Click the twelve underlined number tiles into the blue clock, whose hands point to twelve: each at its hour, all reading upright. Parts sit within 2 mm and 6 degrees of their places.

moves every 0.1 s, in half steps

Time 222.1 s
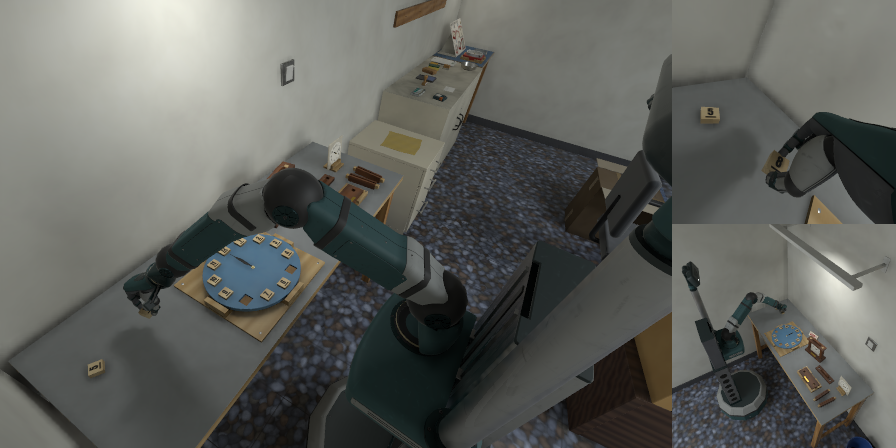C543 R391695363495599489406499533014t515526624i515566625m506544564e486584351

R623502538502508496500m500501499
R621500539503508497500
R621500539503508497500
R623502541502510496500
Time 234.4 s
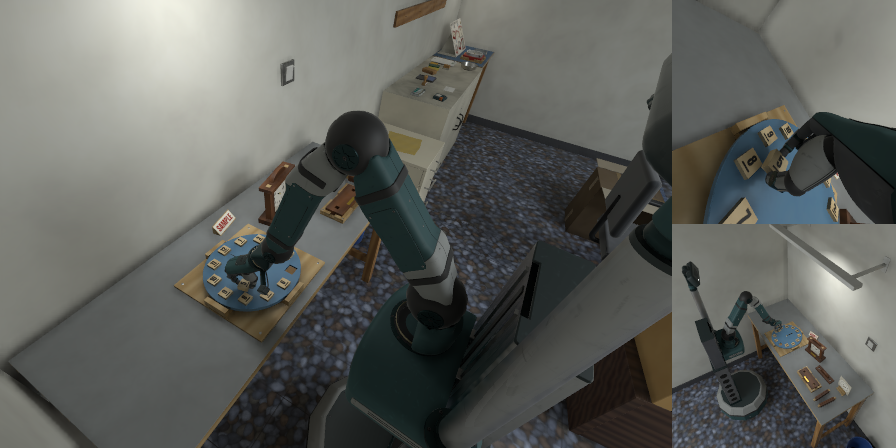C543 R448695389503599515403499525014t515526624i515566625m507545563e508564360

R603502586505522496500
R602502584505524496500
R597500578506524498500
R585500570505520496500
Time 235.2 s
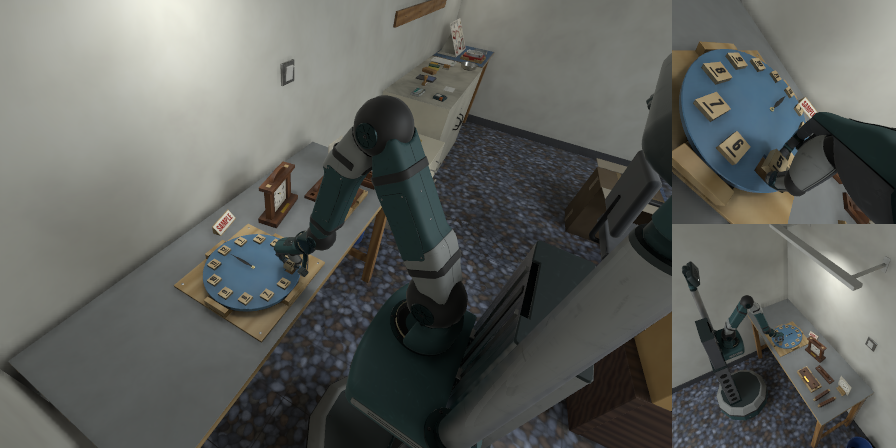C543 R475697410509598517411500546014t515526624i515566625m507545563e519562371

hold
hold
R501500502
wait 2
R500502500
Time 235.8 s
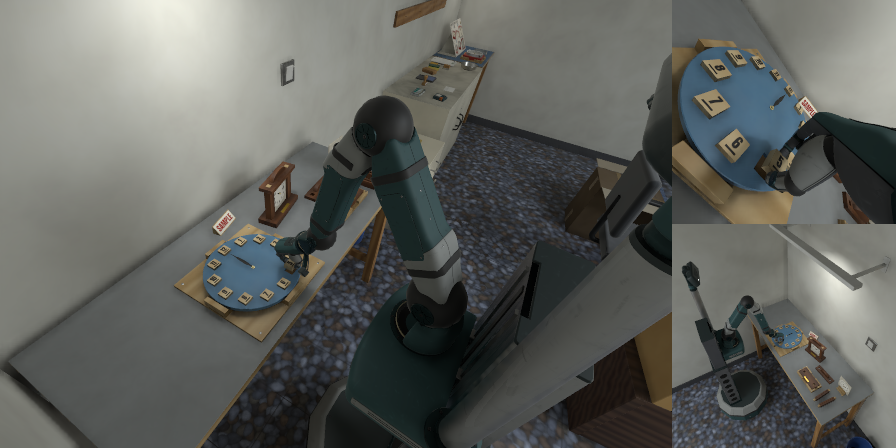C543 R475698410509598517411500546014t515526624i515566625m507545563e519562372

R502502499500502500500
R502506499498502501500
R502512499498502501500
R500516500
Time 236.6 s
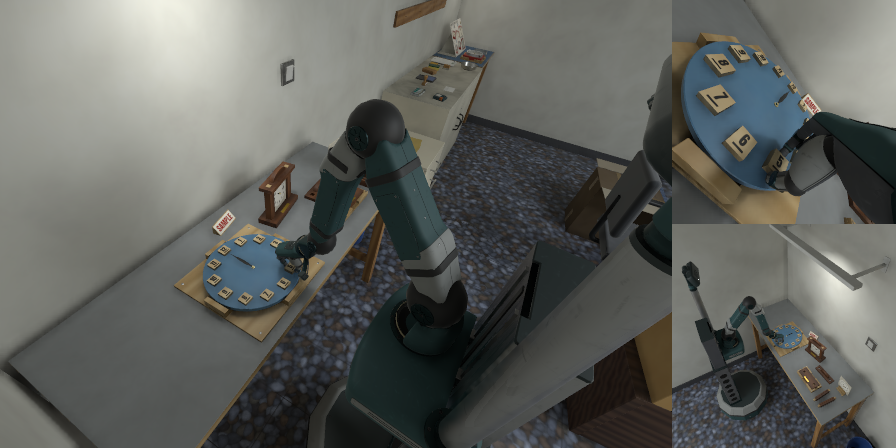C543 R476702410509598517412500548014t515526624i515566625m507545563e516564374

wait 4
Rt500505499i501495499
R500500500t501500500i500499500
R500498500t500498500i500502500
Rt500496500i500504500
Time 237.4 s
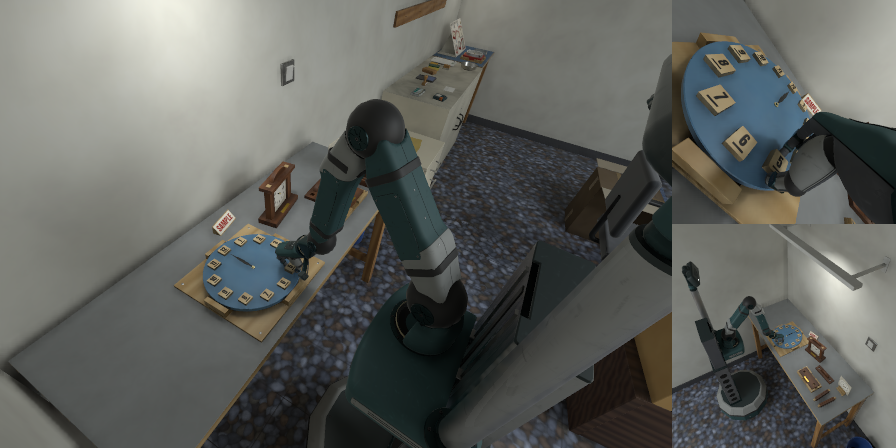C543 R476701410509598516412500548016t515524625i515567626m507545563e516564374

R500494500t500494500i500507500m500499503
R501490502499500498500t500496500m500500506
R503484500t500498500i500503500m500498507
R506482498497500497500m500500506
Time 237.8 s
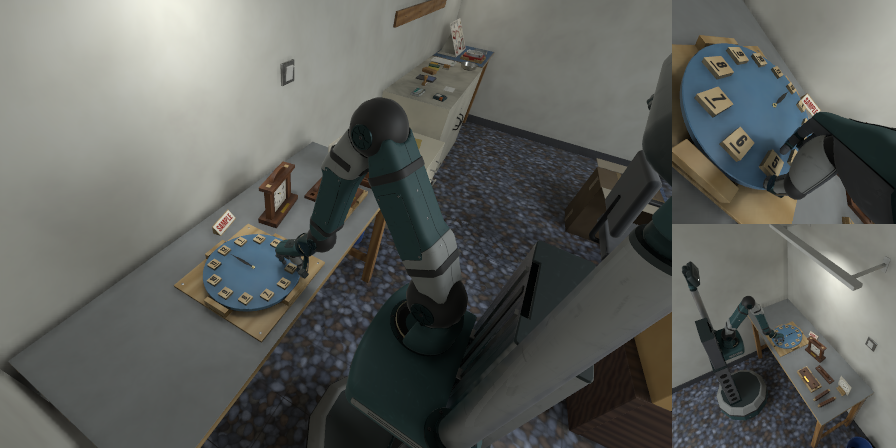C543 R476699410509598516412501548024t515520625i515574626m507544568e518563373

R514486491494502492500m500500505
R519492489488502489500
R521496490487502487500m500500502
R518498493491502489500
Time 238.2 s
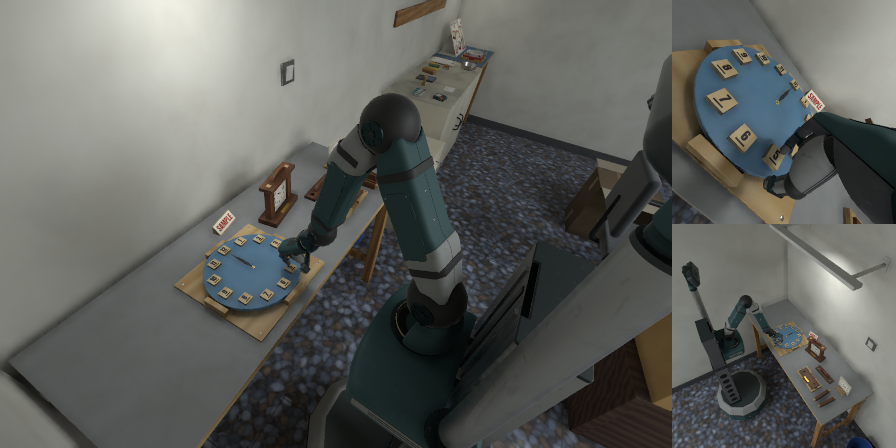C543 R480697407517598509413510548024t515520625i515574626m507543573e521560370

R509506495495500494500m500500501
R503514497497500497500
R500518500
R503522500
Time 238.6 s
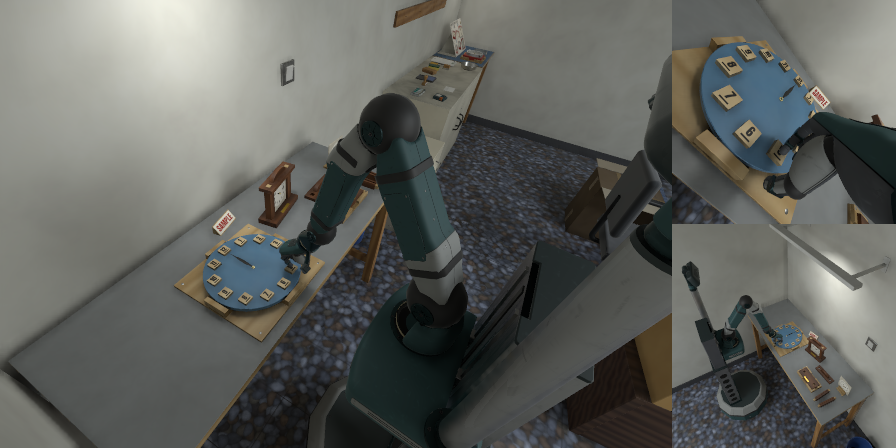C543 R481698407519598507413513548023t515520625i515572625m507543574e521560371

R504524499
hold
R506522498
Ri501505502
hold
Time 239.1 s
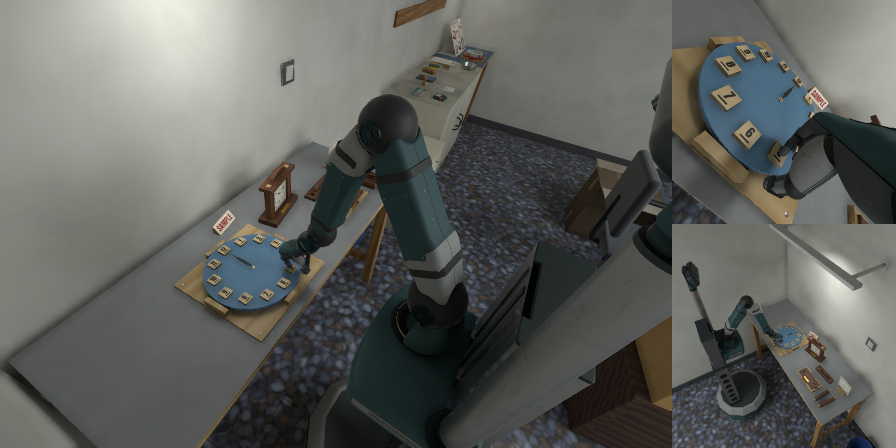C543 R480699407517598508413511549022t515520625i515570624m507543574e520561372

Ri501507502
R509520498t500495500i502513502
R509508498t500483500i502528501
R506486498496500495500t500475500i503538499
R501436502497504500500i504539496
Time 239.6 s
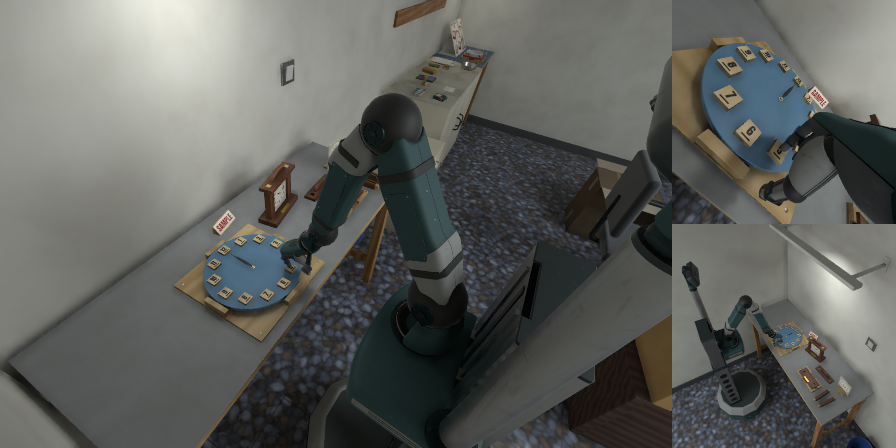C543 R481697406518598507414512549048t515505625i516592626m507543574e522560370

R501390504497512505500i501517496
R508378504496528517500i498497501
R509396505495538525500i497490503
R506436508495532522500
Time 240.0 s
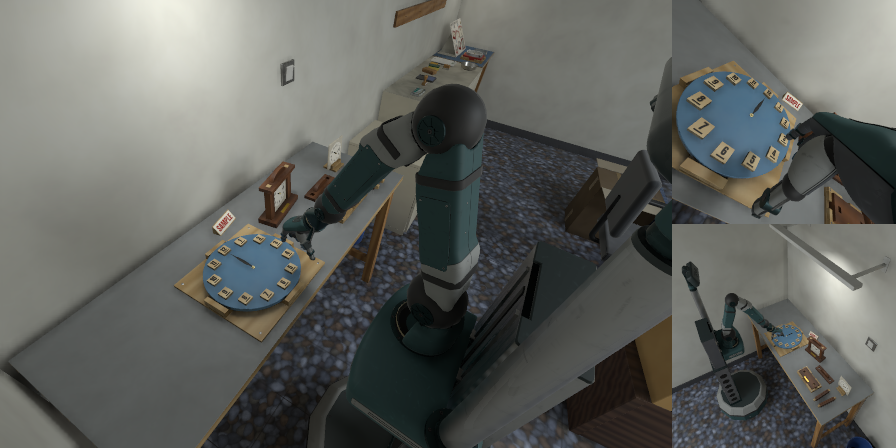C543 R482674407507600502423504564065t515494625i516604624m507543574e540549354

R504474507496522514500
R501494504498510507500i500498500
hold
hold
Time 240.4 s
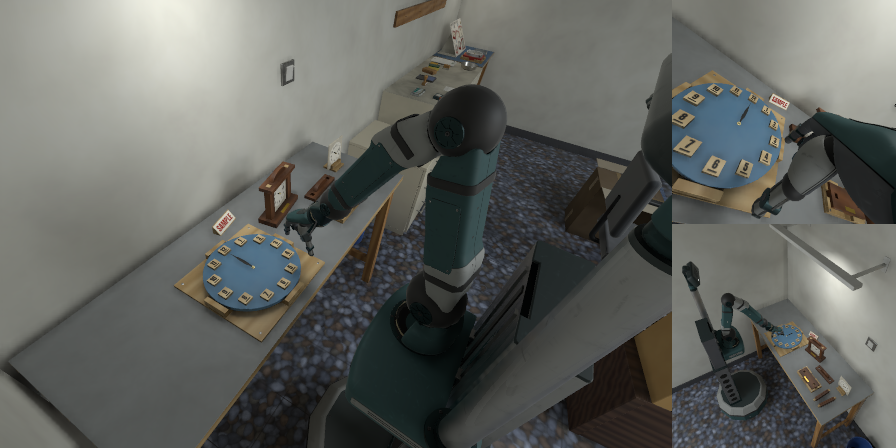C543 R482670408500600500429500571062t515494625i515599625m507543574e543548351

R500502500500500500500
R500502500
hold
hold
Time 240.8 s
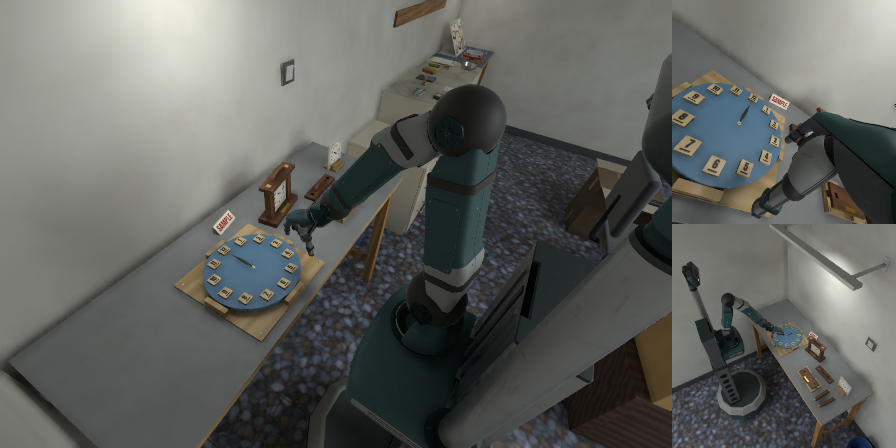C543 R482671408500600500430500571062t515494625i515599625m507543574e543548352

hold
hold
hold
hold
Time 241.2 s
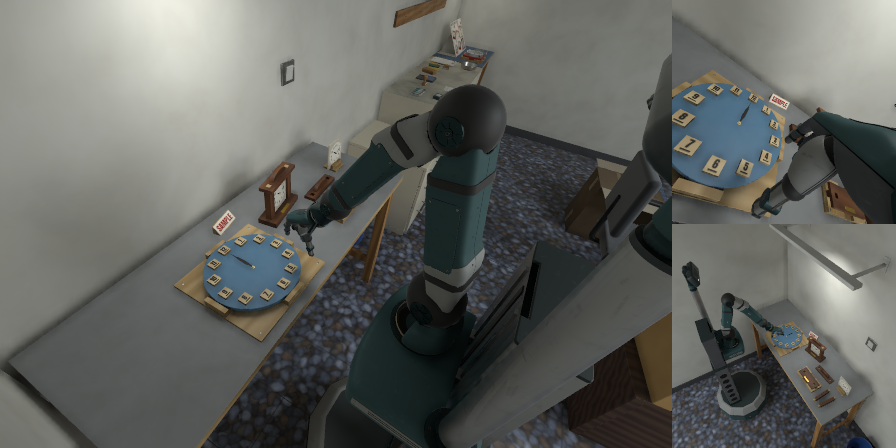C543 R482671408500600500430500571062t515494625i515599625m507543574e543548352

hold
hold
hold
hold
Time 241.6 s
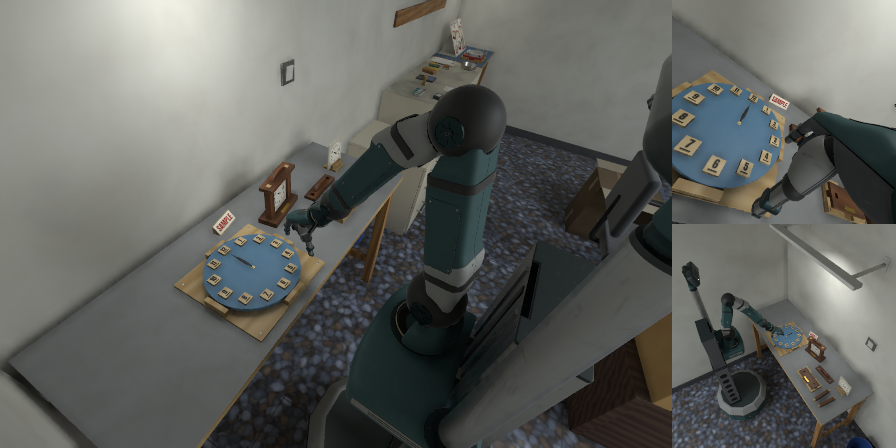C543 R482671408500600500429500571062t515494625i515599625m507543574e543548352

done
